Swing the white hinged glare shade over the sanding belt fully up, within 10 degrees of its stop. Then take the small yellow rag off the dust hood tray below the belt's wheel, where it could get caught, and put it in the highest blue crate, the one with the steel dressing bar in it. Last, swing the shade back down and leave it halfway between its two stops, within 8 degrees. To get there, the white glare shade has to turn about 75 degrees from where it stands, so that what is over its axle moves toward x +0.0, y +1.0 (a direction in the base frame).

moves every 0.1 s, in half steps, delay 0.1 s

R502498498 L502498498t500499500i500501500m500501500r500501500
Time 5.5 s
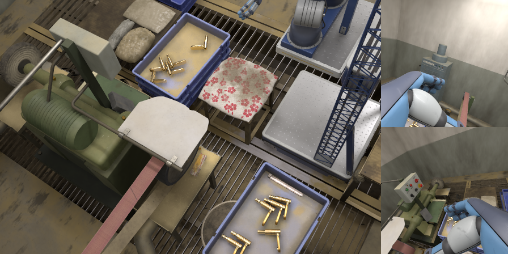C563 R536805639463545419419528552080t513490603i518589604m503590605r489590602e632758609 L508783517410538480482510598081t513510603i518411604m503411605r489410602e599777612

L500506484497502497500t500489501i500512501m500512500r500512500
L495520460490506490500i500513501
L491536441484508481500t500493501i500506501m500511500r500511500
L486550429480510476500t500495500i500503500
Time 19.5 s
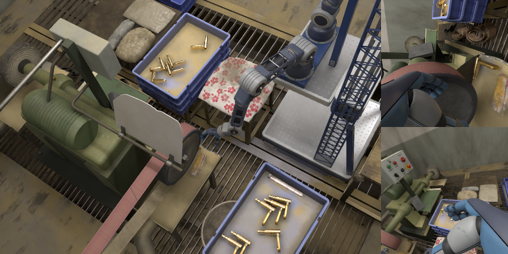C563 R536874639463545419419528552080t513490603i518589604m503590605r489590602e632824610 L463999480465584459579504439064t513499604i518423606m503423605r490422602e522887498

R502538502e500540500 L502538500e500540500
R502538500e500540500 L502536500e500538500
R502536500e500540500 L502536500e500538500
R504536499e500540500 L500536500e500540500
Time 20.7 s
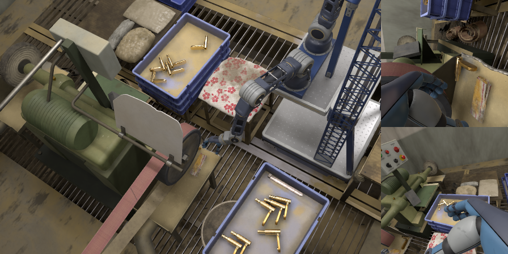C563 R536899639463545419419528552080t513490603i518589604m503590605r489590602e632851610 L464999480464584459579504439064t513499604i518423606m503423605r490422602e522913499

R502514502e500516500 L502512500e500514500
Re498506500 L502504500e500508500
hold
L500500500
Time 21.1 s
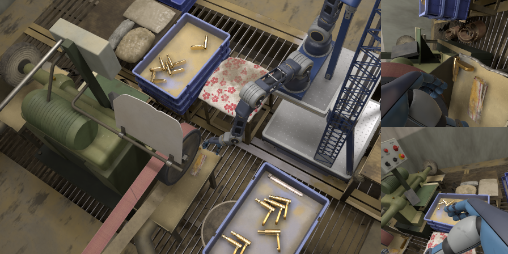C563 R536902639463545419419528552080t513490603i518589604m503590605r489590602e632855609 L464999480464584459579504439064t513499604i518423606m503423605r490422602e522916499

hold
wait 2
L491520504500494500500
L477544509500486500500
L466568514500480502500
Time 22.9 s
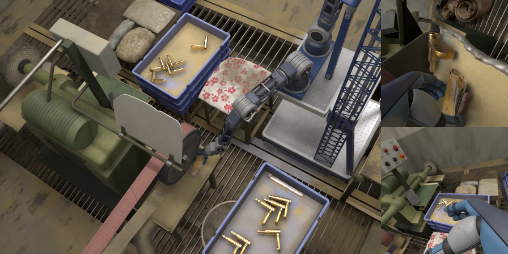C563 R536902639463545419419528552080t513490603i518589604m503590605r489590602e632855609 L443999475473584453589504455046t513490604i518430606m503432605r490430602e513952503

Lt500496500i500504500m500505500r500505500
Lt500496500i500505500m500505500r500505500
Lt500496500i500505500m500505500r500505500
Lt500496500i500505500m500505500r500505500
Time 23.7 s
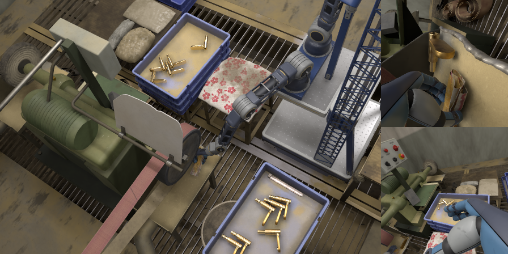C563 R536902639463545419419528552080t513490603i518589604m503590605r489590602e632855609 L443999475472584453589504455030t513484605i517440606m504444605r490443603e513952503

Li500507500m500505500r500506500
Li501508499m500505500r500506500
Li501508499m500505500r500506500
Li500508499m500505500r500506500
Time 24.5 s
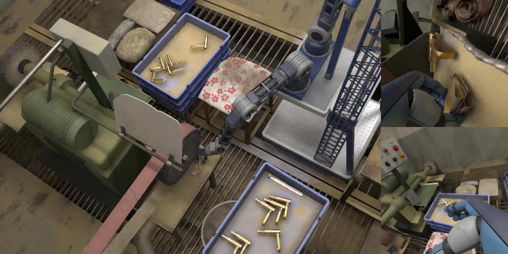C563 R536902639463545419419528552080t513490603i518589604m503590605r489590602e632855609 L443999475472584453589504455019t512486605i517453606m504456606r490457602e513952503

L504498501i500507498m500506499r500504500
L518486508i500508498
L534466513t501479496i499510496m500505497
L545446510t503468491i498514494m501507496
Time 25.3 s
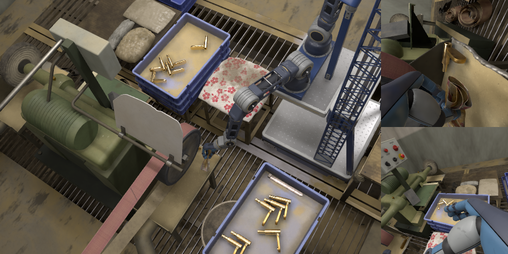C563 R536902639463545419419528552080t513490603i518589604m503590605r489590602e632855609 L457999477472584453589504455003t513478604i517462604m503463605r490462602e515932502

L541438493t504463483i497520488m501510494e527438492
L523466495500500500500t505459478i496522486m502511492
L510488498t505459479i496521487m501511493
L502498500t504463482i497520488m501510493
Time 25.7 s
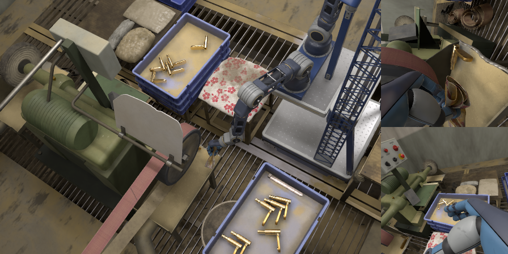C563 R536902639463545419419528552080t513490603i518589604m503590605r489590602e632855609 L465999476472584453589504455002t514477604i518461604m504463605r490462602e520918500

Lt502470488i497516491m501508495
Lt501474491i498514493m501507496
Lt501477492i498514493m501506496
hold
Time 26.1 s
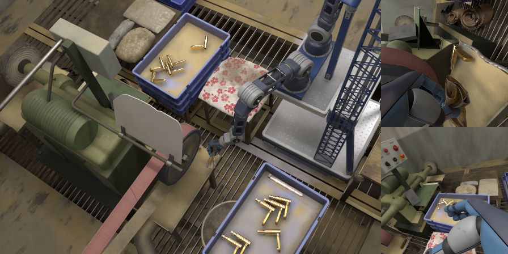C563 R536902639463545419419528552080t513490603i518589604m503590605r489590602e632855609 L465999476472584453589504455002t514476605i518460605m503462605r490462602e520918500

hold
Lm502506497
hold
hold
hold
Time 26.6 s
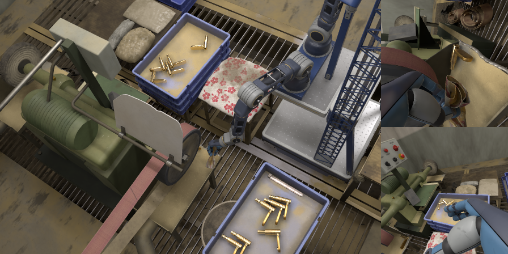C563 R536902639463545419419528552080t513490603i518589604m503590605r489590602e632855609 L465999476472584453589504455003t514476605i518460605m504461606r490462602e520918500

hold
L509476486500498500500
L516454470
L525434456498498500500
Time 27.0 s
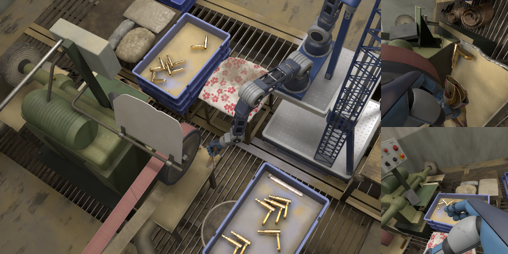C563 R536902639463545419419528552080t513490603i518589604m503590605r489590602e632855609 L466999474473584453590504456003t514476605i518460605m504461606r490462602e521916500

L529420446498496500500
L532414442498496500500
L532414440498496500500
L535420435500496500500
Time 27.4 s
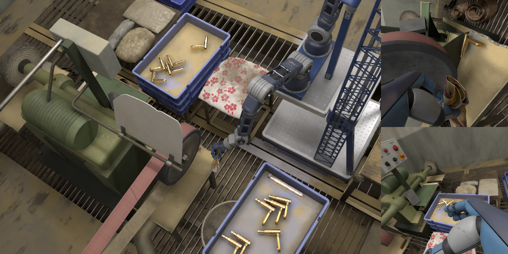C563 R536902639463545419419528552080t513490603i518589604m503590605r489590602e632855609 L472999462474583451591503458003t514476605i518460605m504461606r490462602e531904498

L537426428500496500500
L542438421498496500500
L547452416498496500500
L550466411498496500500
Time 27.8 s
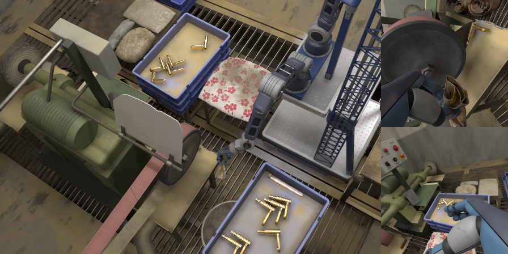C563 R536902639463545419419528552080t513490603i518589604m503590605r489590602e632855609 L481999446476582449592503461003t514476605i518460605m504461606r490462602e543895495

L551480409498496500500
L551492407498496500500t502474490i498515492m500508495
L552498404498496500500t501476492i498514493m500507496
L552502404498494500500t502474490i498515492m500508495
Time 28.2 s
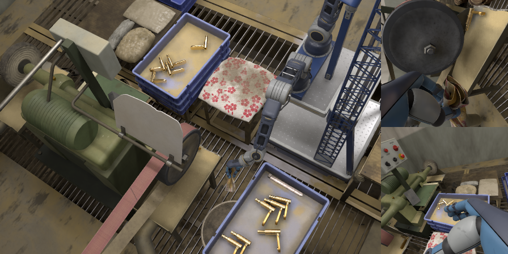C563 R536902639463545419419528552080t513490603i518589604m503590605r489590602e632855609 L492996425477582447593503464003t514476605i518460605m504461606r490462602e550897489

L553504406t502470488i497517491m501509495
L551512407498496500500t502474490i497515492m500508495e522552462
L549524409498496498500e523564458
L542540421498496500500t502470487i497518491m502509495
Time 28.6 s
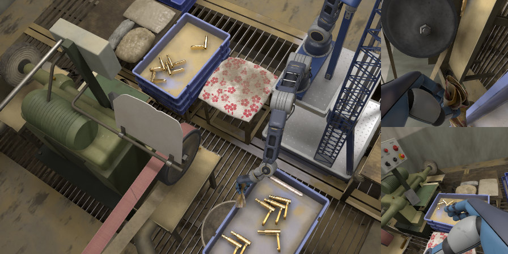C563 R536902639463545419419528552080t513490603i518589604m503590605r489590602e632855609 L503998405479581446594502467002t514476605i518460605m503462605r490462602e555907480

R502500500 L535554435t503466484i496520489m501510494
L526566449498498500500t504463481i496522487m502511493
L518572461t505459477i496524485m502512492
L514578470t506457473i495526483m502513491
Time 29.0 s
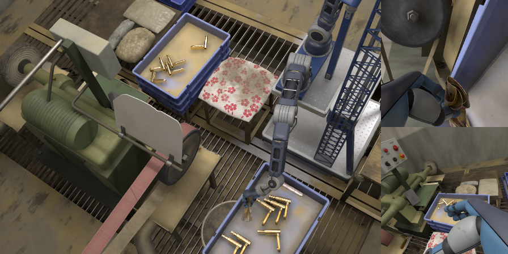C563 R536902639463545419419528552080t513490603i518589604m503590605r489590602e632855610 L510999391480581445595502468002t514476605i518460605m503462605r490462602e558925473

L510580479t505459477i496525485m502512492
L505568487t505459476i496525484m502513492
L504550489t505458475
L503524493t503466483i498516491m501505495r499495501
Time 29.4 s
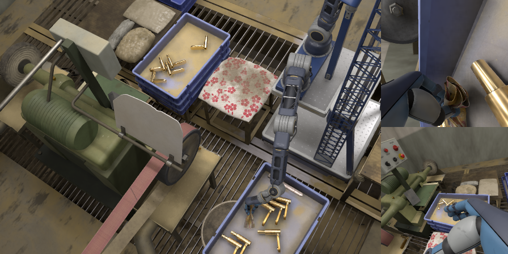C563 R536902639463545419419528552080t513490603i518589604m503590605r489590602e632855609 L512999387480581445595502468001t514475604i518460605m503462605r490462602e559945470

L502506498t500487496i500497500m500490500r499487501
Lt499502500i500489500m500479502r500485500
Lt499506500i500484499m500484500r500486499
Lt499509501i499485498m501487499r501492499
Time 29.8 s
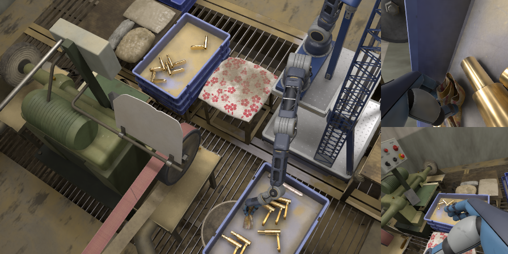C563 R536902639463545419419528552080t513490603i518589604m503590605r489590602e632855609 L512999386480581445595502468010t513473604i518452606m503448606r489449603e560949470

Li500490500m500496499r500494500
Lt500502501i500498501m500499500r500497500
Li500502501
Lm500501500
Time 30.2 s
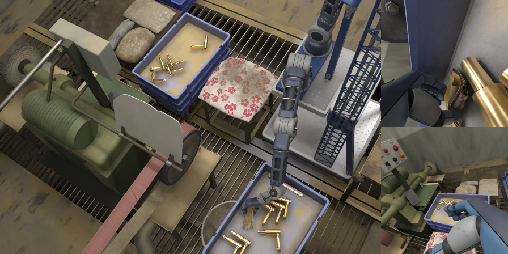C563 R536902639463545419419528552080t513490603i518589604m503590605r489590602e632855609 L512999386480581445595502468027t512480605i518440605m503441605r489442602e560949470

Lt500499500m500501500
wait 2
L503482503t500511500i500489500m500489500r500489500
L506462507t500523500i500477500m500480501r500481501
L504434509t500530498i500473499m500472500r500471500
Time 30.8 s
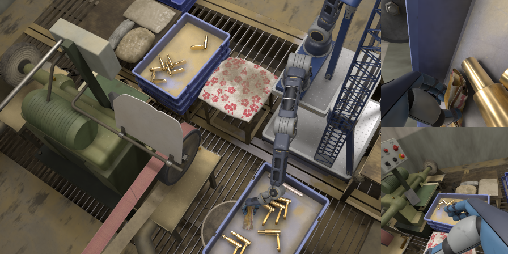C563 R536902639463545419419528552080t513490603i518589604m503590605r489590602e632855609 L512999387480581445595502468027t512481605i518440606m503441606r489440602e560947470

L505416511m500477499r500478500
L499404513502500502500i500489498e501410512
L493402514507498503500r500495499e502418516
L485406514516494509500
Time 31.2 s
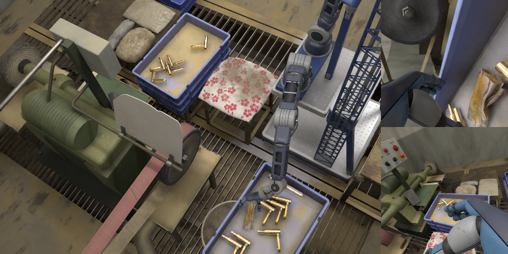C563 R536902639463545419419528552080t513490603i518589604m503590605r489590602e632855609 L512999389480581445595502468081t512509603i518414605m503412605r489412603e559929471

L479414515526492517500
L474420514529490520500
L470420513529488520500
L468422513531488520500
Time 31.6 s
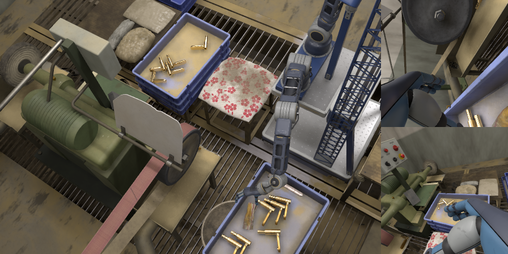C563 R536902639463545419419528552080t513490603i518589604m503590605r489590602e632855609 L508992392474586457596517476081t512510603i518411604m503410605r489410602e559918474

L468424513531488520500
L469424515531488522500
L469424515531490522500
L470426513529490520500
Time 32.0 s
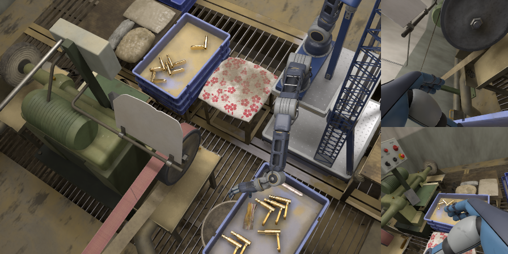C563 R536902639463545419419528552080t513490603i518589604m503590605r489590602e632855609 L500975396463590475593536491081t512511603i518411604m503410605r489410602e559913476

L470426513529488520500
L469426515531488520500
L469426515531490520500
L469424515530490522500e506480507
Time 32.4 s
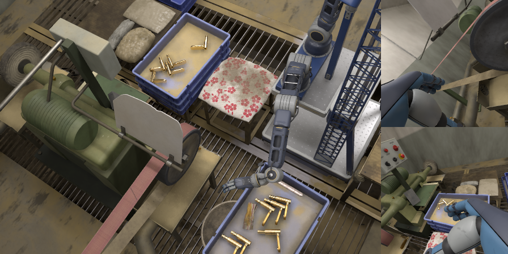C563 R536902639463545419419528552080t513490603i518589604m503590605r489590602e632855609 L492959400451587492586549509081t512511603i518411604m503410605r489410602e558910478

L471428515530488522500e506476509
L471428515529488520500e501476512
L469428515531488520500
L469426515531488520500
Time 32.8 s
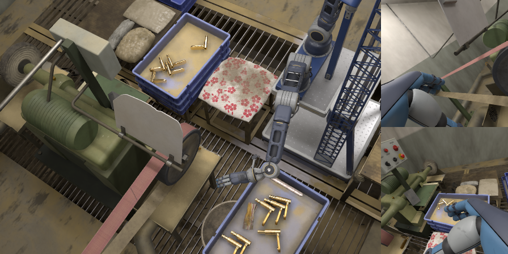C563 R536902639463545419419528552080t513490603i518589604m503590605r489590602e632855609 L485943404438578506576558528081t512511603i518411604m503410605r489410602e559905480

L469426515529488520500
L471426515529488520500
L471428515531490520500
L471428515529490520500
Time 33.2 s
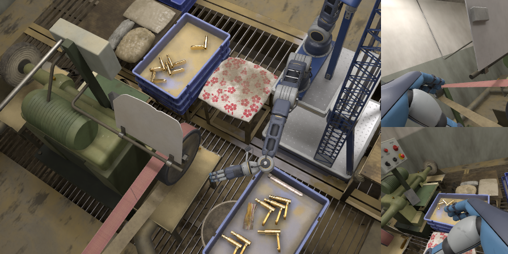C563 R536902639463545419419528552080t513490603i518589604m503590605r489590602e632855609 L477926407426565517564560549081t512511603i518411604m503410605r489410602e558899484

L469428517529488520500
L469428517531488522500
L469428517531488522500
L469430517529488520500
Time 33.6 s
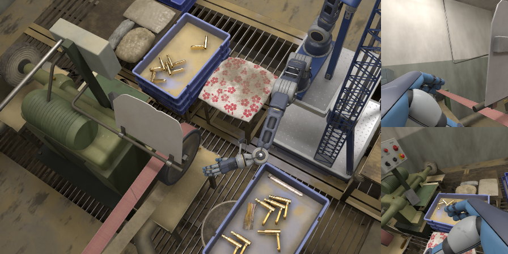C563 R536902639463545419419528552080t513490603i518589604m503590605r489590602e632855609 L470910411415548524550555567081t512511603i518411604m503410605r489410602e556893488

L467428520529488520500
L467434520529488520500
L464438524529488520500
L459440530526490517500e494478526
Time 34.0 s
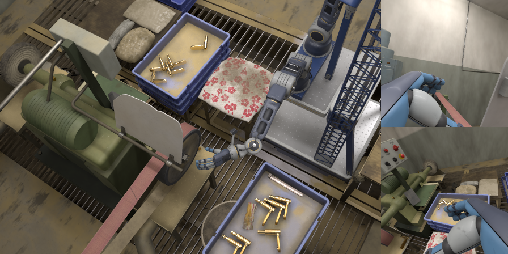C563 R536902639463545419419528552080t513490603i518589604m503590605r489590602e632855609 L462894415407528524535544582081t512511603i518411604m503410605r489410602e554888494

R502498500 L454444533521492514500e489482525
L444444543512494510500e479486527
L432446554505498503500e469492527
L425450560
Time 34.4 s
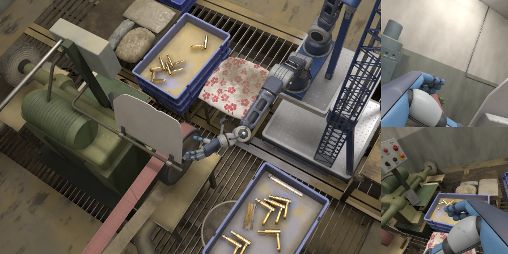C563 R536902639463545419419528552080t513490603i518589604m503590605r489590602e632855609 L451882423404514522526534591081t512511603i518411604m503410605r489410602e551884500

L427458559
L441470550
L460480533
L481488516
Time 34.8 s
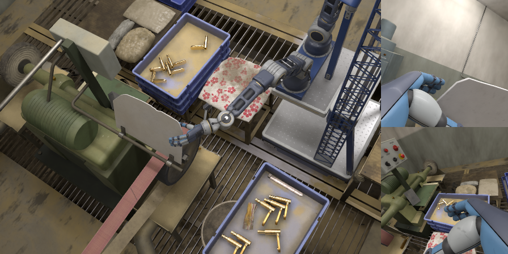C563 R536902639463545419419528552080t513490603i518589604m503590605r489590602e632855609 L435873435404514522526533591081t512511603i518411604m503410605r489410602e543884505

hold
hold
hold
hold
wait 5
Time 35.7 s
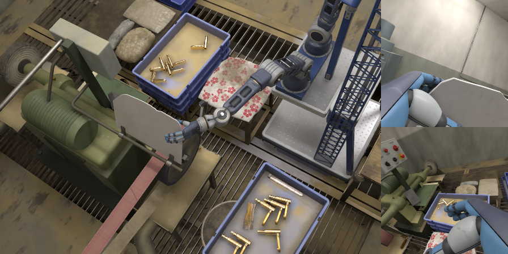C563 R536902639463545419419528552080t513490603i518589604m503590605r489590602e632855609 L432872437404514522526533591081t512511603i518411604m503410605r489410602e542884506

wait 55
L505500503498500500500
L514506515494506499500
L523512532487512499500
L532520544480518500500
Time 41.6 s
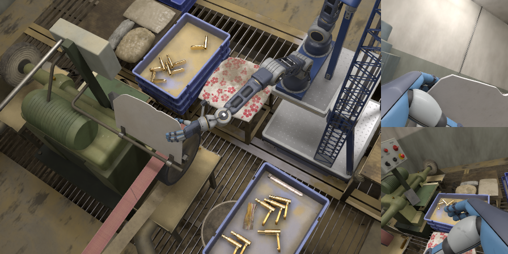C563 R536902639463545419419528552080t513490603i518589604m503590605r489590602e632855609 L434873440404516524529536589081t512511603i518411604m503410605r489410602e543883507

L538524553476522501500
L539530555475522499500
L537534555475522497500
L535540554475522497500
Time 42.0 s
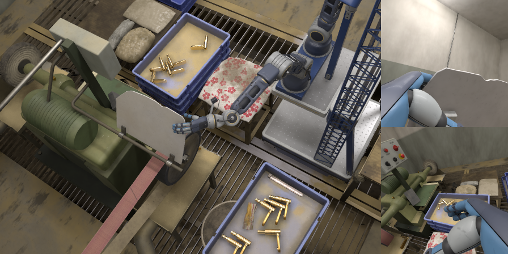C563 R536902639463545419419528552080t513490603i518589604m503590605r489590602e632855609 L442880451409521535541551576081t512511603i517410604m503410605r489410602e551876510

L532548550475522499500
L528554545475524499500
L525558539475524497500
L522558534477522497500i501502500
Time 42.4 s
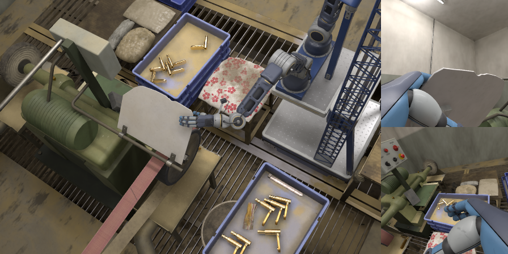C563 R536902639463545419419528552080t513490603i518589604m503590605r489590602e632855609 L449891462416530545553563557081t512511603i518410604m503410605r489410602e554874511

L519552529481518498500
L515544521484514500500
L509534514487512499500
L506518507i499502501
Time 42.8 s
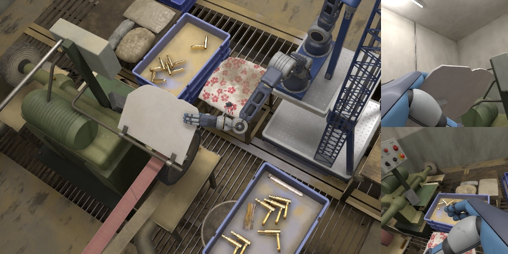C563 R536902639463545419419528552080t513490603i518589604m503590605r489590602e632855609 L453902468422537550559570540081t512511603i518412604m503410605r489410602e554875509

Li499504501
Li499505502
Li499505501
Li500506501
Li500506501
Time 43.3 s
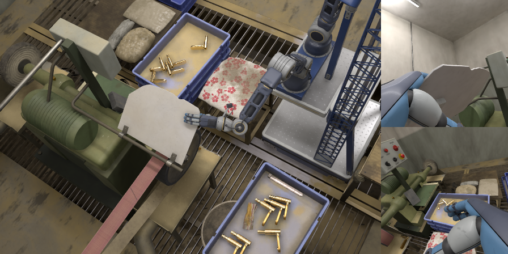C563 R536902639463545419419528552080t513490603i518589604m503590605r489590602e632855609 L453903469423539551561570538081t512511603i517415605m503410605r489410602e554876508

Li500506502
Li499508502
hold
hold
hold
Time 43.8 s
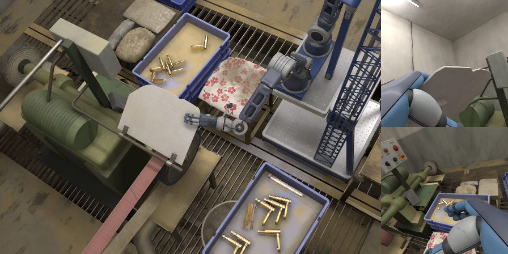C563 R536902639463545419419528552080t513490603i518589604m503590605r489590602e632855609 L453903468423538551560570538081t512511603i517419606m503410605r489410602e554876508

hold
hold
Li500503500
hold
hold
Li500503501
hold
Li500504501
Li500503500
hold
Li500502500
hold
Li500503501
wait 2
L505484485i500502500
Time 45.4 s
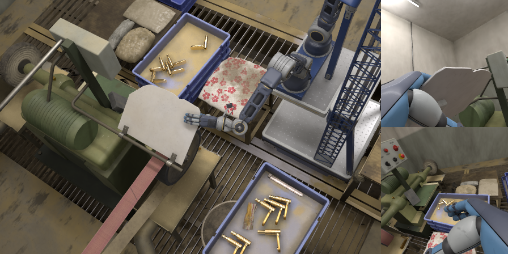C563 R536902639463545419419528552080t513490603i518589604m503590605r489590602e632855609 L453903468423538551561570538081t512511603i517420606m503410605r489410602e554876508

L511470467
L529466457i500494499
L548470450i500490498
L565476444i500490498
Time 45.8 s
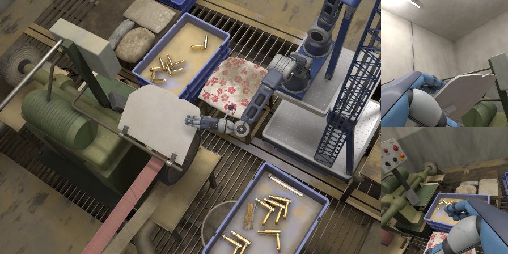C563 R536902639463545419419528552080t513490603i518589604m503590605r489590602e632855609 L456899463423539551561570538081t512511603i517421606m503410605r489410602e555876506

L575480442e534504476
L578480444
L574482447
L558486458
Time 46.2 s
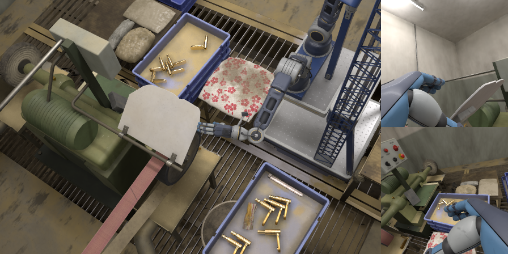C563 R536902639463545419419528552080t513490603i518589604m503590605r489590602e632855609 L471894450423539551561570538081t512511603i517411604m503410605r489410602e561877502

L539490473
L520494487
L507496496
L502498500
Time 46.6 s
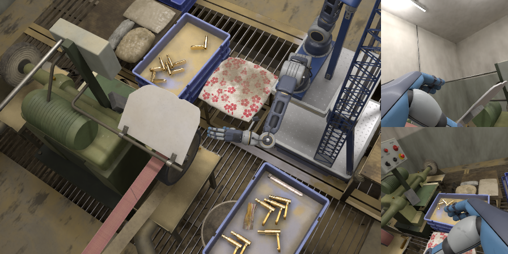C563 R536902639463545419419528552080t513490603i518589604m503590605r489590602e632855609 L480892444423539551561570538081t512511603i517411604m503410605r489410602e564878499

hold
hold
L502498500
hold
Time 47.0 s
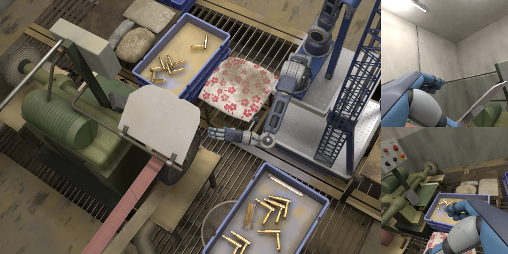C563 R536902639463545419419528552080t513490603i518589604m503590605r489590602e632855609 L480892444423538551561570538081t512511603i517411604m503410605r489410602e564878499

hold
hold
hold
hold
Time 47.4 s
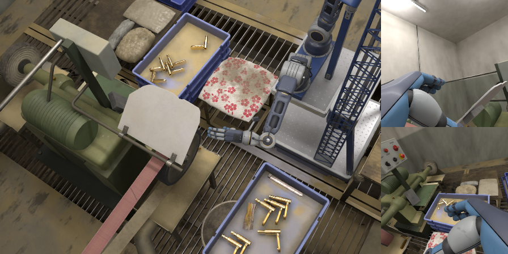C563 R536902639463545419419528552080t513490603i518589604m503590605r489590602e632855609 L480892444423538551561570538081t512511603i517411604m503410605r489410602e564878499

hold
hold
hold
hold
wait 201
done
